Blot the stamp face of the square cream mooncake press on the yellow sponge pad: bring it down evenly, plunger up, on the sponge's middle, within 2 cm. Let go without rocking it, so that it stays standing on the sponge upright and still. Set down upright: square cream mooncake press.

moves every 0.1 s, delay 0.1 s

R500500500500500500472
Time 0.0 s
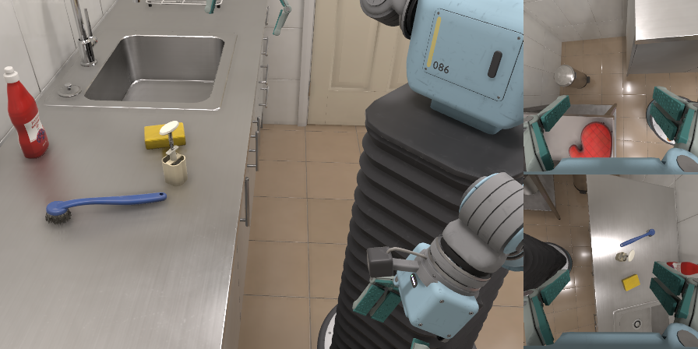C539 R491592475470590469405472513120e529551548 L534635328458590489505514599120e591621367

R497502499500500499500
R492505498499499498500
R482510497497497496500
R470516496496496494500
R462521496494496492500
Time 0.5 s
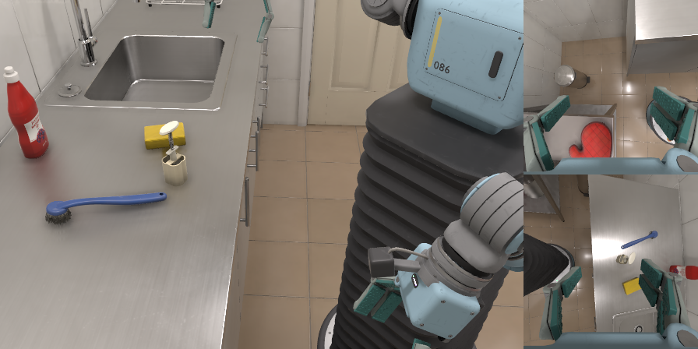C539 R485595474476590465403478510092e524555548 L534635328458590489505514599120e591621367

R460524497492496492500
R462524500491497493500
R466524503490498494500
R470525506490498495500
R472526507489498496500
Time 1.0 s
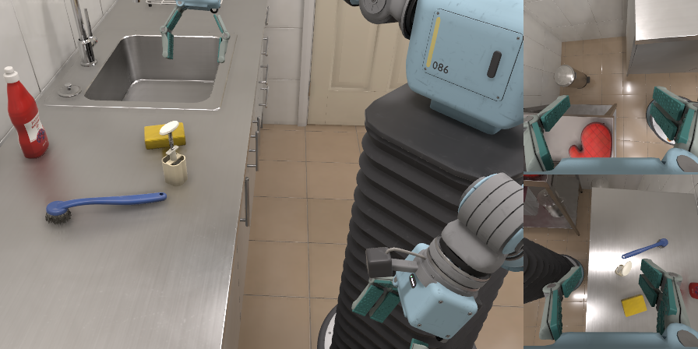C539 R465609474494585448400495505092e513568545 L534635328458590489505514599120e591621367

R476527508489499498500
R478529509489500498500e494526499
R481530510490501499500e496525500
R485531511490501499500
R490534510489501500500e499528501
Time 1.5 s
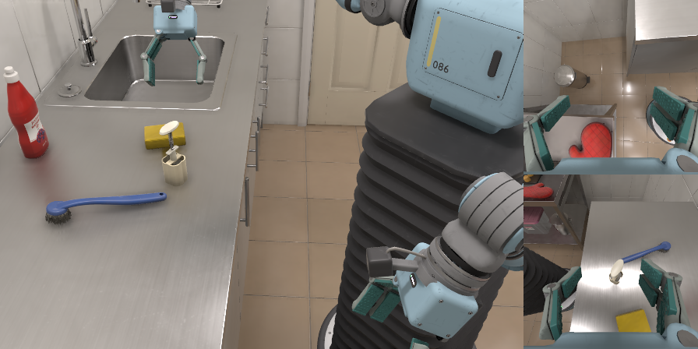C539 R454625479500573431400502503092e509582544 L534635328458590489505514599120e591621367

R494535510489501500500e501508501 Le500500500
R498537512489502500500e501494502
R502540512489504501500e501509501
R506536510489505502500e507518506
R514539508488505502500e513529508
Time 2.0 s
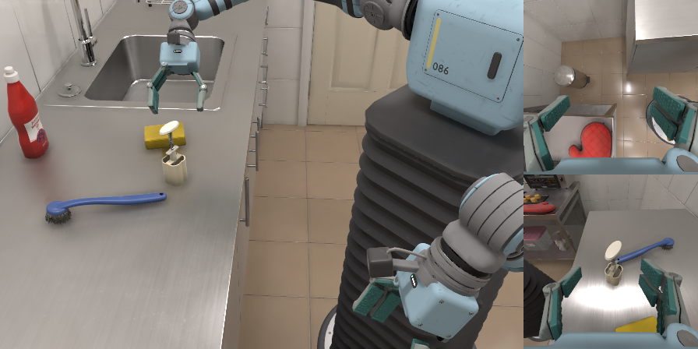C539 R453644485497555416400503505092e509591544 L534634328458590489505514599120e591622367

R517538505488505502500e517534509
R518533500489505502500
R516525497491505502500
R512515496494504502500
R506507497497502502500
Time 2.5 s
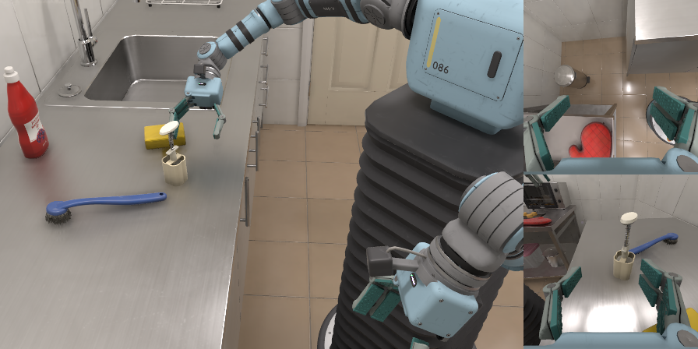C539 R461662486487536408401501514092e518608548 L534635328458590489505514599120e591621367

R502502499
hold
hold
R496503494500502500500
R491507488500504500500
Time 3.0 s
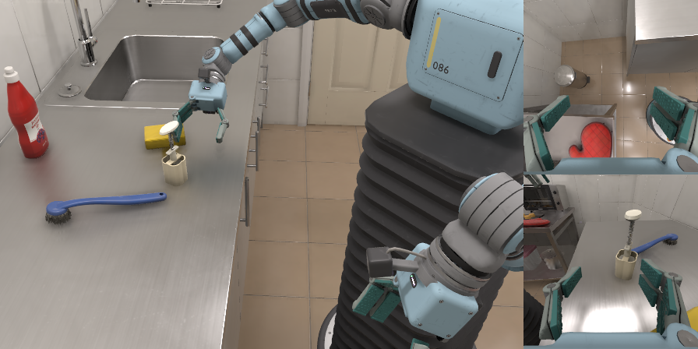C539 R462663485485534407401500516092e520610549 L534635328458590489505514599120e591621367

R488509483500510500500
R486510481500515500500
R486509482501518500500
R487508483501518500500
R488509484501516500500
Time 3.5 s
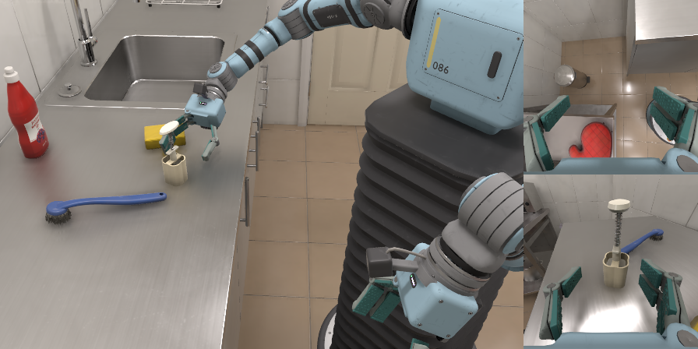C539 R455668476465534413407500537092e523617548 L534635328458590489505514599120e591621367

R488508483500513500500
R490506485500508500500
R492504488
R495503492500501500500
R497502496
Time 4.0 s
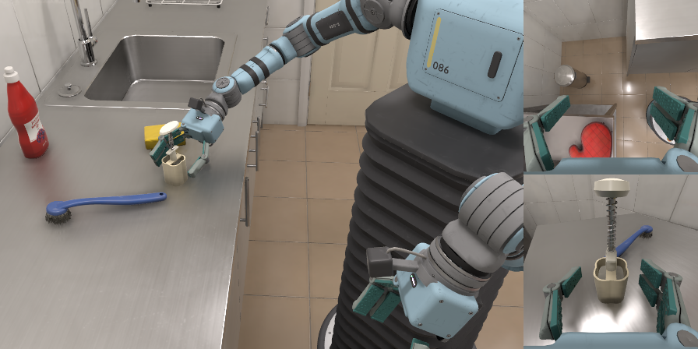C539 R450671468452534419414500551092e526627543 L534635328458590489504514599120e591621367

hold
hold
hold
hold
R500500499500500500460
R500500499500500500460
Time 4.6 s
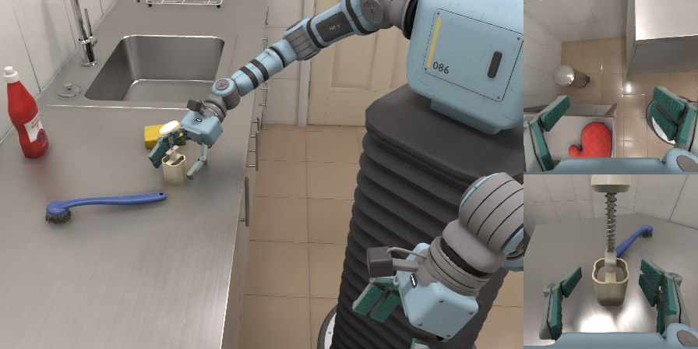C539 R450672467452534419414500551092e526629542 L534635328458590489505514599120e591621367

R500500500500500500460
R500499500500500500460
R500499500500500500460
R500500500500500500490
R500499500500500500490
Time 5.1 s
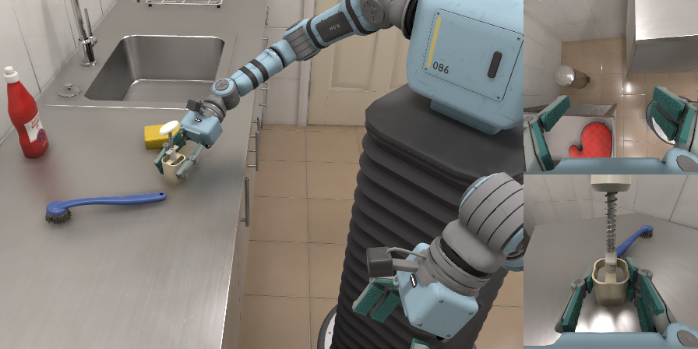C539 R450672467452534419414500551044e526629541 L534635328458590489505514599120e591621367

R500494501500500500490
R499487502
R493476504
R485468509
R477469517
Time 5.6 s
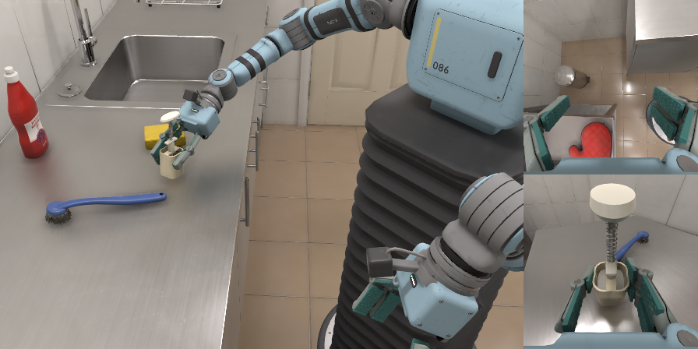C539 R447664469452535420414500551045e523623544 L534635328458590489505514599120e591621367

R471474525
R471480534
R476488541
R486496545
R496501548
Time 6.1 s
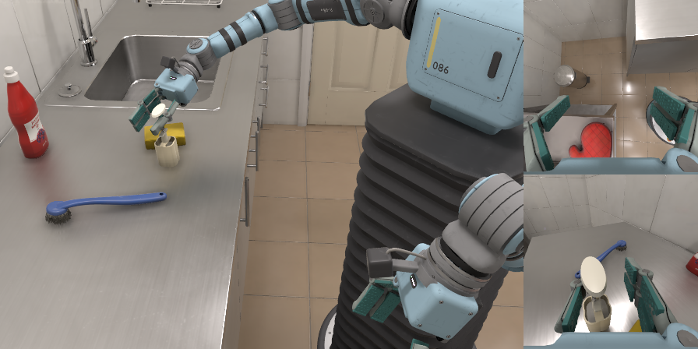C539 R434653486453535419414501551046e516611545 L534635328458590489505514599120e591621367

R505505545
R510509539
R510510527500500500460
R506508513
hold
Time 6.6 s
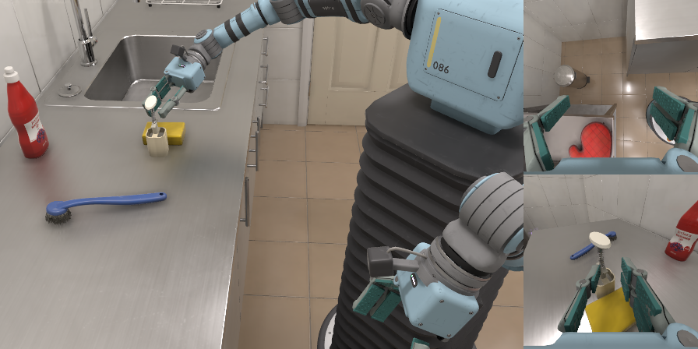C539 R437656505452534419414500551030e517607548 L534635328458590489505514599120e591621367

hold
R501500500501499500540
R503498502503496499540
R505497504506493497540
R505497505510490496540
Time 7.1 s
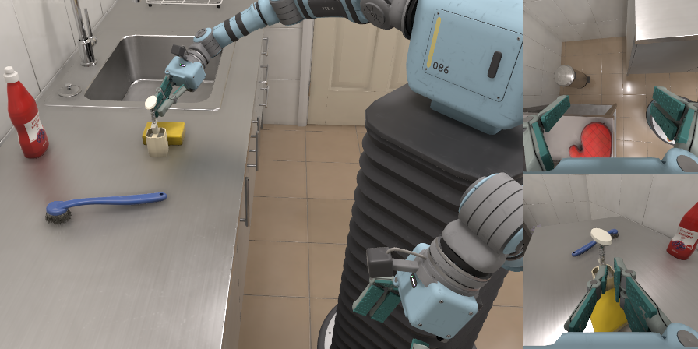C539 R438657506456537418412500548019e517608548 L534635328458590489505514599120e591621367

R505498505511488496540
R505499504511488495540
R503500502510490495540
R502500501507493497525
R501500500504496498500
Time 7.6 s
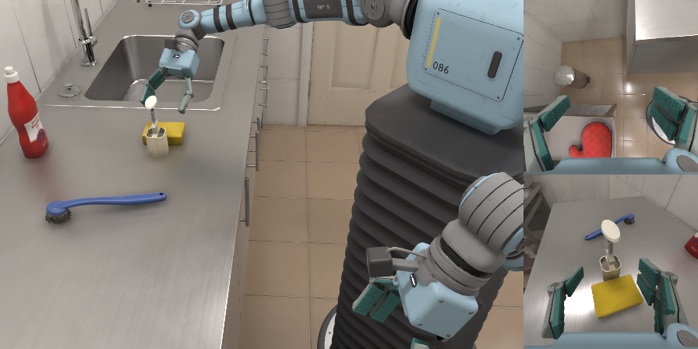C539 R440656508475555420405500530092e512608542 L534635328458590489504514599120e591621367

R501500500503498499500
hold
hold
hold
R498506494
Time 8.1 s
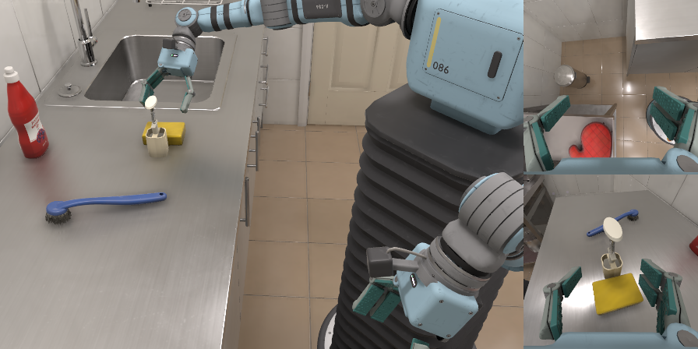C539 R440656509478558421404500527092e510609540 L534635328458590489505514599120e591621367

R495513487
R493521479501500500500
R491526475503500499500
R492524476
R493519480502501500500
